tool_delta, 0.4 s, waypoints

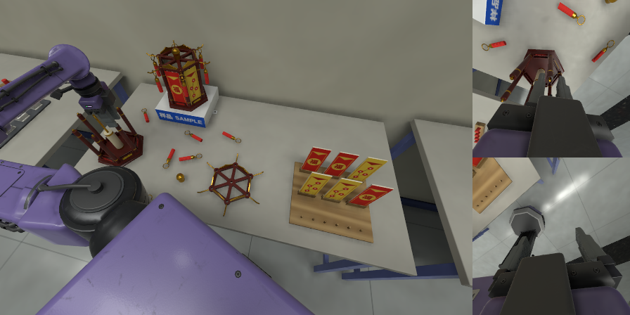R 503 357 -101, 0 100 0, 80 0 -60, 94. L -425 500 475, 0 100 0, 7 0 -100, 26. Base. Head 37 57. Camera 711, 0 84 54, 100 0 0

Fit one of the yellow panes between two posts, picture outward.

R500500500 L600525462499500507500 B500500500
